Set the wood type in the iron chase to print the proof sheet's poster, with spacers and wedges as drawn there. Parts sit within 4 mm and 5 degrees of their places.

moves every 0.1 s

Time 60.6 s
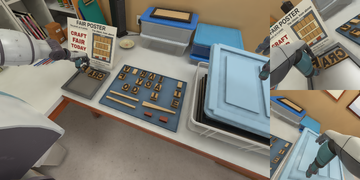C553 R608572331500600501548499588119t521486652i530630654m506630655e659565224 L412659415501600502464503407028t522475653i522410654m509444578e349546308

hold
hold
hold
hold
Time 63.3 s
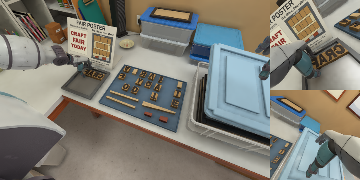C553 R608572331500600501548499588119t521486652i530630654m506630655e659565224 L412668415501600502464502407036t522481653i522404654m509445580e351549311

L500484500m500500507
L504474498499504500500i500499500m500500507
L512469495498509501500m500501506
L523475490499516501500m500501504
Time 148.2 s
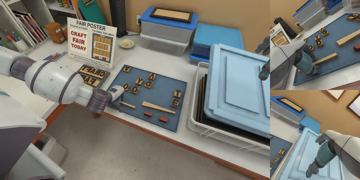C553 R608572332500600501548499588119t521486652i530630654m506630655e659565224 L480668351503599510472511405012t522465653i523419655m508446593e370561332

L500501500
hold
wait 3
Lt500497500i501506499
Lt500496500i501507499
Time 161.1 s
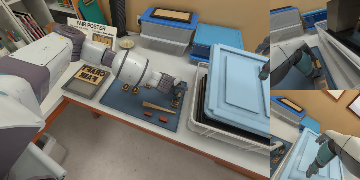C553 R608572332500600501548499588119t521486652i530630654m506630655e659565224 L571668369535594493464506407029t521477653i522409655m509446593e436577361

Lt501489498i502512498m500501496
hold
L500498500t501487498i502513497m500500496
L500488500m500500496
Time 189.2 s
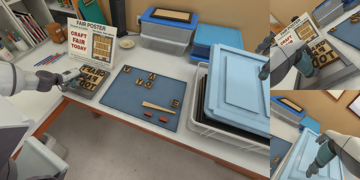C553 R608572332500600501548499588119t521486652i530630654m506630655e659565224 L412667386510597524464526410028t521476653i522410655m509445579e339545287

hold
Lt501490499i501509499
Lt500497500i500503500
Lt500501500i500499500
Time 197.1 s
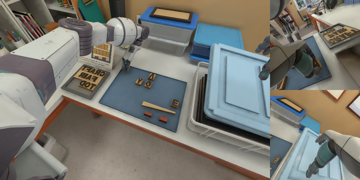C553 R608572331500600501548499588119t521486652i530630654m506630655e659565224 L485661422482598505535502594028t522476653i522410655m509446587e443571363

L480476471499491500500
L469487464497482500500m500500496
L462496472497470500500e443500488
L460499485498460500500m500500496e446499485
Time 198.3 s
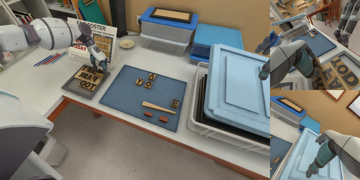C553 R608572332500600501548499588119t521486652i530630654m506630655e659565224 L441654400495598482407502538028t522476653i523410655m509445579e372561335

L459499492501456499500
L459500491501456499500
L459501491501456499500
L458501491501456499500
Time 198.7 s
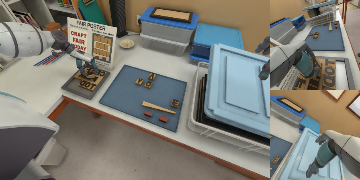C553 R608572332500600501548499588119t521486652i530630654m506630655e659565224 L427653397505598482402502483028t522476653i523410655m509445579e353550314

L459501491502456499500
L460500491502457499500
L467501492501464500500
L474503494501471500500
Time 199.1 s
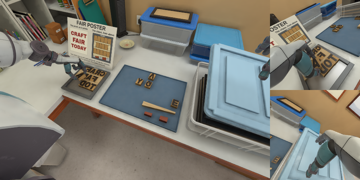C553 R608572332500600501548499588119t521486652i530630654m506630655e659565224 L410654393516598491434503425028t522476653i523410655m509445579e343537297

L478505495501475500500e495483486
L481508496501480500500
L486513498501486500500
L492515498500492501500
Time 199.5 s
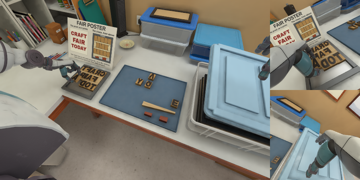C553 R608572332500600501548499588119t521486652i530630654m506630655e659565224 L402657391518598497459504409028t522476653i523410655m509445579e343531294

L497509500
hold
L499500500501500500500
hold
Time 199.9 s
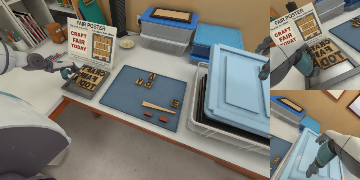C553 R608572332500600501548499588119t521486652i530630654m506630655e659565224 L401659391518598497462504408028t522476653i523410655m509445579e343530296

hold
hold
L500502500501500500500
L499504499503500499500
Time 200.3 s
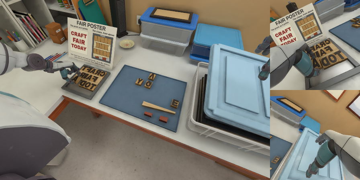C553 R608572332500600501548499588119t521486652i530630654m506630655e659565224 L401660391518598498462505408028t522476653i523410655m509445579e343530296

L499504499504499498500
L498504499504499498500
L498505498504500498500
L499504499504500498500t502488499i501511498m500499500
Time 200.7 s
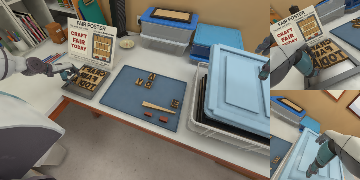C553 R608572332500600501548499588119t521486652i530630654m506630655e659565224 L401662391520598504463511408028t522476653i523410655m509445579e341536291

L500504499504500499500
L500504499504500499500
L500504499504500498500
L499503500504500498500
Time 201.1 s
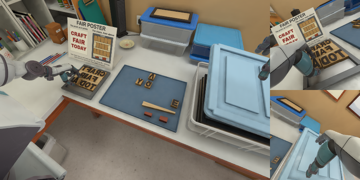C553 R608572332500600501548499588119t521486652i530630654m506630655e659565224 L401663390522597509463517408029t522476653i522410655m509444579e338543285

L499504499504500498500
L501504498504500498500
L503504498503500499500
L504504499502500499500
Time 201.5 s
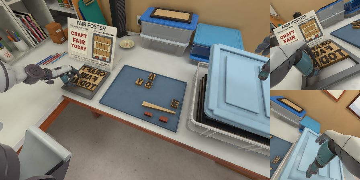C553 R608572332500600501548499588119t521486652i530630654m506630655e659565224 L401665390524596515464523410029t522476653i522410655m509444579e337551280

L502504500
hold
hold
L500500500
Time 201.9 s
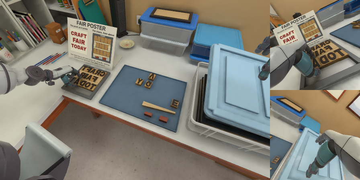C553 R608572332500600501548499588119t521486652i530630654m506630655e659565224 L402666390525596515464524410029t522476653i522410655m509444579e337553278

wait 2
Lt500493499i500507499
Lt500499500i500501500
Lt500501500i500499500
hold
Lt500501500i500499500
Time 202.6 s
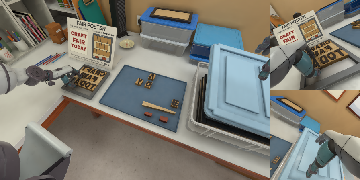C553 R608572332500600501548499588119t521486652i530630654m506630655e659565224 L402666390525596515464524410031t522478653i522408655m509444579e337553279

Lt500501500i500499500
Lt500504500i500496500
Lt500504500i500495500m500501506
Lm500502509
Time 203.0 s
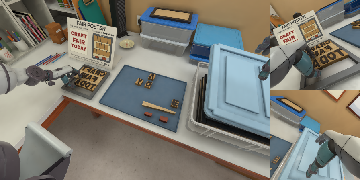C553 R608572332500600501548499588119t521486652i530630654m506630655e659565224 L402666390525596515464524410036t522481654i522404655m509445582e337553279

Lt500501500m500502509
Lt499500500m500500507
Lm500500505
hold
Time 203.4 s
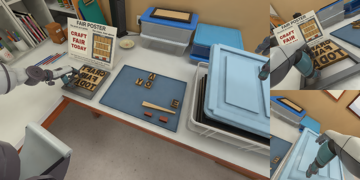C553 R608572332500600501548499588119t521486652i530630654m506630655e659565224 L402666390525596515464524410037t521482653i522403655m509446590e337553279

Lm499500502
Le499503497
Le499505496
Lm500500501e499507495
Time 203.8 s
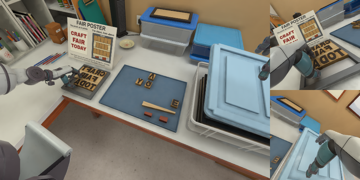C553 R608572332500600501548499588119t521486652i530630654m506630655e659565224 L402666390525596515464524410037t521482653i522403655m508446592e336554278

Le498507493
L499501500e498511492
L501496505502500500500e500513490
L502496506503500499500e500514492
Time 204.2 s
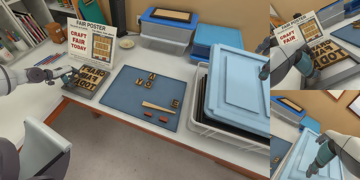C553 R608572331500600501548499588119t521486652i530630654m506630655e659564224 L402665391525595517464525410037t521482654i522403655m508446593e336558274

L503495505503500499500e500509495
L502495502e499500497
L502488500
L504479501t501497500e499482499
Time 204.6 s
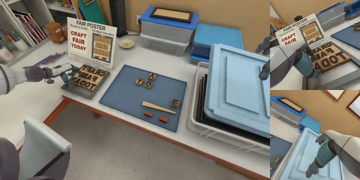C553 R608572331500600501548499588119t521486652i530630654m506630655e659565224 L403662392526595519464527411038t521483654i522403655m508446593e336558273

L510482500e498493499
L515491500499500501500t500499500
L516495500
L517493501500500501500e501513496
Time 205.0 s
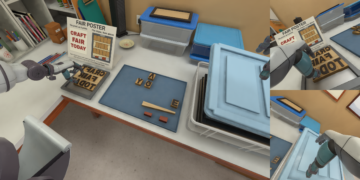C553 R607571331500600501548499588119t521486652i530630654m506630655e659564224 L408656392525595518464526411036t521481654i522403655m508446593e335559272

L516496500e502510501
L519496500499500501500e502510502
L534498500499500502500e505510513
L551499500498500504500e508506527
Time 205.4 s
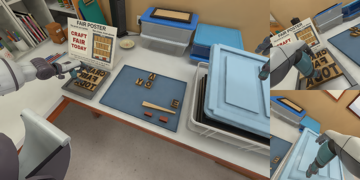C553 R608572332500600501548499588119t521486652i530630654m506630655e659565224 L421656393522596516463524410036t521481654i522403655m508446593e337564274

L560498501498500504500e512497541
L562498501498500504500e516482554
L560499500498500504500e523467566
L559499500499501504500e530461571
